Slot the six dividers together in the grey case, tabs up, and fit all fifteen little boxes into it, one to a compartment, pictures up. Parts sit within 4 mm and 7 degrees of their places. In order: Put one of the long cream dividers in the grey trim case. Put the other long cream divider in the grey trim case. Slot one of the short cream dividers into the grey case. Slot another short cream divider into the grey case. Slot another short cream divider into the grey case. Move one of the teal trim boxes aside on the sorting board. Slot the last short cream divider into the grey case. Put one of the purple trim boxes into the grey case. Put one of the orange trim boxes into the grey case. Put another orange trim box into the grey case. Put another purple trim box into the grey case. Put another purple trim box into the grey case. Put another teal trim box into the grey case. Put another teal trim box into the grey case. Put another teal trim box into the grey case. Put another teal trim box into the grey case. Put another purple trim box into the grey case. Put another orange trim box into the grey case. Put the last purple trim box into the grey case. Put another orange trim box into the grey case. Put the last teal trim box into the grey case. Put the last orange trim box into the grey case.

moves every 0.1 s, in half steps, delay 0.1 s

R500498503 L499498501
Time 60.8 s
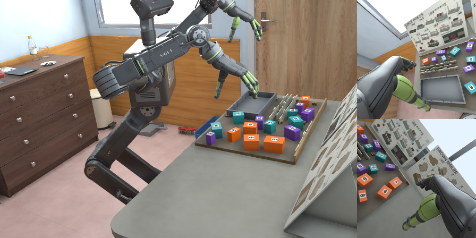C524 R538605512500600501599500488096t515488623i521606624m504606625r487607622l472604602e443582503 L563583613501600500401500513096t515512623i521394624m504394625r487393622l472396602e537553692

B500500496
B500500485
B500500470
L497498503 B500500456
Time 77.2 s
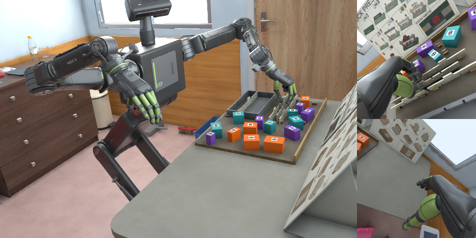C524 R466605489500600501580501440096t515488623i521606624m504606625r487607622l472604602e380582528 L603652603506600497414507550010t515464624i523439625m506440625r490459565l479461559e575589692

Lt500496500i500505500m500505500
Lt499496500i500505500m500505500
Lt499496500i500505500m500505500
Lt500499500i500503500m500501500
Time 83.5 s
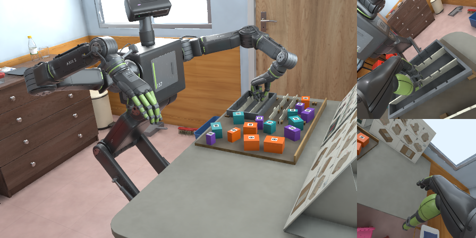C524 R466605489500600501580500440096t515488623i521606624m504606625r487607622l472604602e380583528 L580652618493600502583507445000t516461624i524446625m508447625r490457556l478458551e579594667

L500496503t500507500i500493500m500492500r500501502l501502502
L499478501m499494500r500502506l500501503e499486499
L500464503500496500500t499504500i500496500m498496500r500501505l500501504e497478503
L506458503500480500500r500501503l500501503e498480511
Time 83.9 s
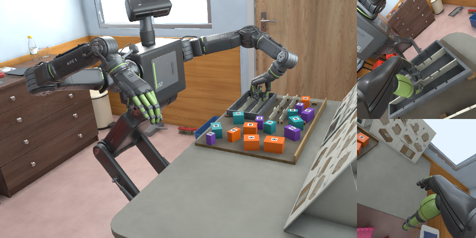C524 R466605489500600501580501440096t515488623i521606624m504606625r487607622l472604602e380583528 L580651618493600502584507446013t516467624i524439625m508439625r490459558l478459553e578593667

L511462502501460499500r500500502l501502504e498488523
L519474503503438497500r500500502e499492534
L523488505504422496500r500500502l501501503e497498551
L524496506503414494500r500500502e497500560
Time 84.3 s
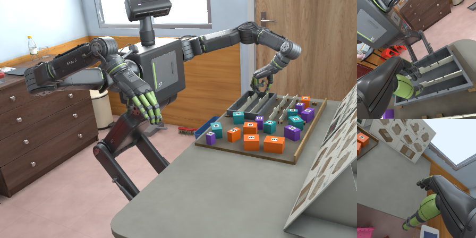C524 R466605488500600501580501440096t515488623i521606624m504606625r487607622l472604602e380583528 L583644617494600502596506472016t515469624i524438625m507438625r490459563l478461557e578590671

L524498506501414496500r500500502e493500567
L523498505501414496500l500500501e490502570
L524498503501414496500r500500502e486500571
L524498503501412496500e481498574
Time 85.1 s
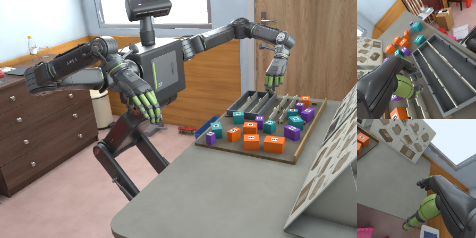C524 R466605489500600501580501440096t515488623i521606624m504606625r487607622l472604602e380583528 L594643618499600500551501586016t515469624i524438625m507438625r490459566l479461560e572589701

L524498503497414497500e474490546
L523498502499418499500e479484532
L518496501499422499500
L518498501497424497500e491500516
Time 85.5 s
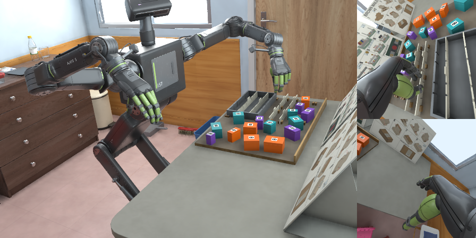C524 R466605489500600501580500440096t515488623i521606624m504606625r487607622l472604602e380583528 L599643619501600499490502599016t515469624i524438625m507438625r490459566l479461560e567588710

L521498501496424499500e499514507
L523502502496424499500e507520495
L523508502496424499500e512512484
Re499494504 L518510501496434499500e513498477
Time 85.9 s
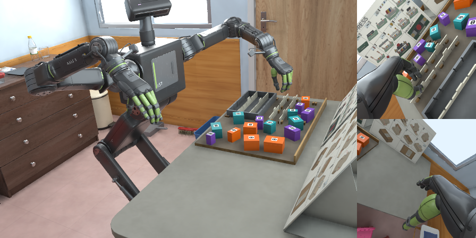C524 R466605489500600501580500440096t515488623i521606624m504606625r487607622l472604602e380583528 L603644619503600497438504579016t515469624i524438625m507438625r490459566l479461560e566590712

L513516501499458499500
L507516501499478499500
hold
L501502501500498500500
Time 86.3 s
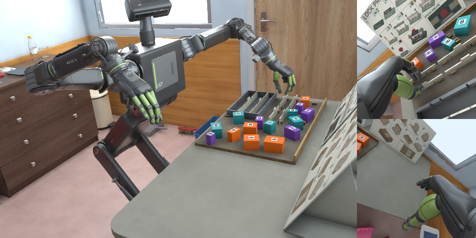C524 R466605489500600501580501440096t515488623i521606624m504606625r487607622l472604602e380582528 L607647619505600497415506553016t515469624i524438625m507438625r490459566l479461560e569590708

hold
L499498501
L499504501
L499516501
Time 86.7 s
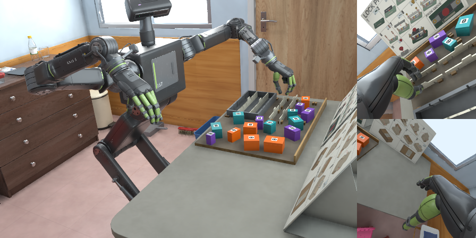C524 R466605489500600501580501440096t515488623i521606624m504606625r487607622l472604602e380582528 L607647619505600497415506552016t515469624i524438625m507438625r490459566l479461560e569590708

L499526501t500498500i499501500
L499526501t501493498i499503499m499502499r500500498l500499498
L499520501t500495500i500505500m500504500r500501500l500499500
L500512503
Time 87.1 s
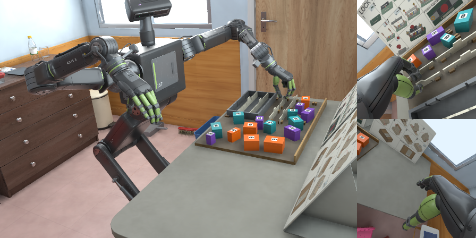C524 R466605489500600501580500440096t515488623i521606624m504606625r487607622l472604602e380582528 L606652619505600497415506552011t515465624i523440625m506439624r490459565l478461559e569592708

L501504501m500503501
Lt500497500i500505500m500504500
Lt500496500m500505500
Lt500496500i500505500m500505500
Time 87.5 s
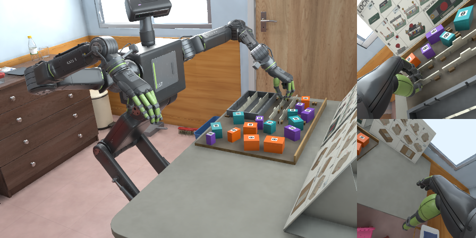C524 R466605489500600501580500440096t515488623i521606624m504606625r487607622l472604602e380582528 L607654619505600497415506552003t515462624i524444625m506444625r490460566l478460559e569592707

Lt500498500m500505500
L499492501t500497499i499502499m500501499
L499478501t501492497i499503498m499502498r500499498l501500498
L499456501500496500500t501489496i499504498m499502498r500500497
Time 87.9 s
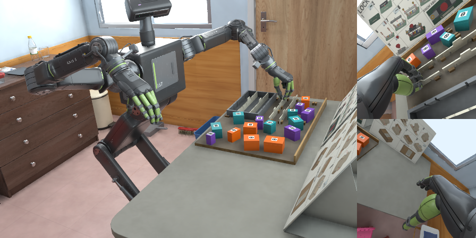C524 R466605489500600501580501440096t515488623i521606624m504606625r487607622l472604602e380582528 L606653619505600497415506552000t515462625i524447625m507446625r490460566l478460559e569592707

L493432505500488500500m499503498l501500497
L485430511501472501500m500505498r500500497e498472493
L472452518500446503500i498505498r500500497l500500498e503464479
L463476523500426503500l500500498
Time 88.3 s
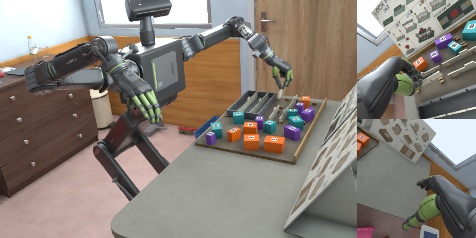C524 R466605489500600501580501440096t515488623i521606624m504606625r487607622l472604602e380582528 L604640620505600497407505537000t515460624i524446625m506446625r491460563l479460556e569588708

L460490526501418501500r500500497l500500498
L459496527501416501500
L457502529501416501500r500500497l500499498e516472436
L459502527501416501500e513474433
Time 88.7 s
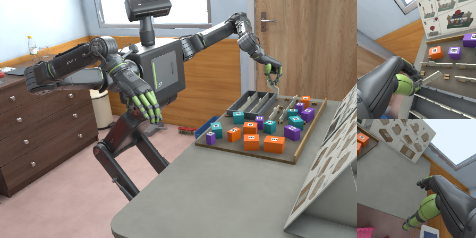C524 R466605489500600501580501440096t515488623i521606624m504606625r487607622l472604602e380582528 L595638626504600500403504478000t515460624i523446625m506446625r491460560l479460554e571582698

L459500527503414500500e507466436
L459502527503418500500r499499499l500499498e497454441
L463504526501424499500e494460451
L470508521501440499500e494472462
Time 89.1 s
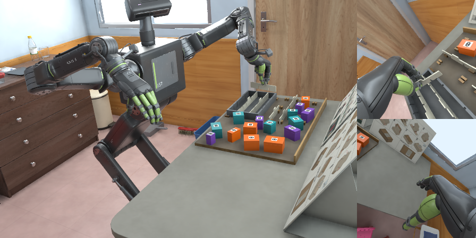C524 R466605489500600501580501440096t515488623i521606624m504606625r487607622l472604602e380582528 L586638632504600503433505426000t515460624i523446625m506446625r490460558l479459552e572575685

L481514515503460500500r500499499e496482475
L490514507501478501500e499492483
hold
L500500503r500498499
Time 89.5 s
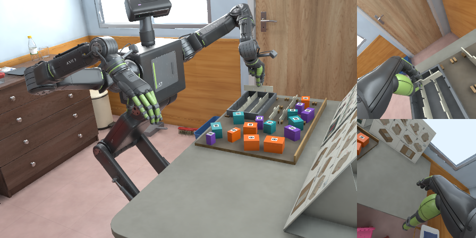C524 R466605489500600501580501440096t515488623i521606624m504606625r487607622l472604602e380582528 L583641634503600505455506411000t515460624i523446625m506446625r490459557l478459551e572570680

hold
hold
L500506503500508500500
L499512504500514503500
L499520504500510503500
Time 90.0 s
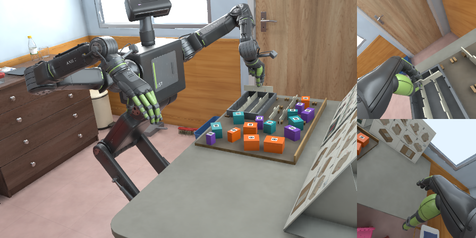C524 R466605489500600501580501440096t515488623i521606624m504606625r487607622l472604602e380582528 L583641634503600505453506412000t515460624i523446625m506446625r490457556l478459551e572571680

L502526504500504500500
L500522503
L499514501
L499510501
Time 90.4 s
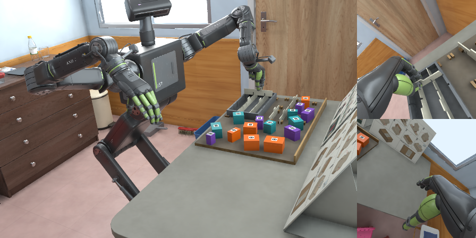C524 R466605489500600501580501440096t515488623i521606624m504606625r487607622l472604602e380582528 L583646635502600505449505414000t515460624i523446625m506446625r490457556l478459551e573573680

L500508503
hold
L499502504
hold
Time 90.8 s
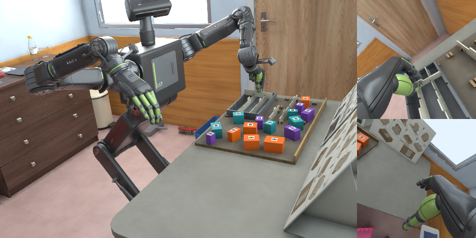C524 R466605489500600501580501440096t515488623i521606624m504606625r487607622l472604602e380582528 L583648634503600505449505414000t515460624i523446625m506446625r490457556l478459551e573574679

hold
L497502503499500499500t500489496m499506497
L497504503t501482493i499509497m499509495r500500501
L497508506497500497500t501478490i498511496m499511494
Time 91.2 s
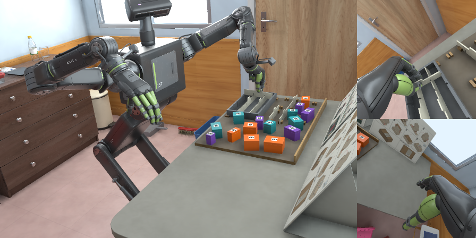C524 R466605489500600501580501440096t515488623i521606624m504606625r487607622l472604602e380582528 L583648634503600504449505414000t515460624i523446625m506446625r490457556l478459551e573574679

L497512506r499500500
L496516504499500499500
L496520504
L499524504
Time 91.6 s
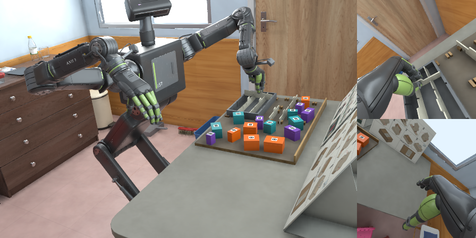C524 R466605489500600501580501440096t515488623i521606624m504606625r487607622l472604602e380582528 L583650634505600503449505414000t515459624i524447625m506447624r490457556l478459551e573575679

L500524503
L500522503
L499520504
L500518503
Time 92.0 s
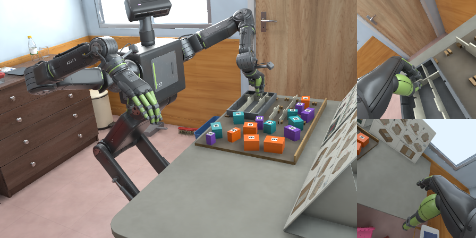C524 R466605489500600501580500440096t515488623i521606624m504606625r487607622l472604602e380582528 L583653635505600503449505414000t515459623i524447625m506447624r489457556l478459551e574577679

hold
L500516503t503478491i497511495m499510495
hold
Lt502484494i498509497m499507497
L500512503t501494498i500503499m500503499
L500508503t500501500i500499500m500499500
L500506503t500503500i500497500m500497500
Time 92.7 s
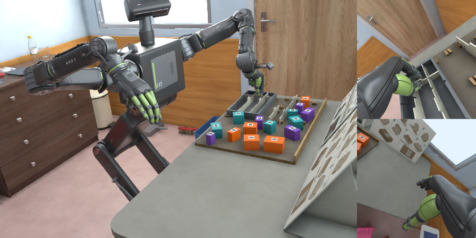C524 R466605489500600501580500440096t515488623i521606624m504606625r487607622l472604602e380582528 L582653635506600503449505414000t515459624i524447626m506446624r489457556l478459551e574577679

L500502503t500505500i500495500m500495500
Lt500507500i500492500m500493500r500500502l500500503
L500492500i500494500m500495501r500502507l500501503
L500478500t500503501i500497500l501502506
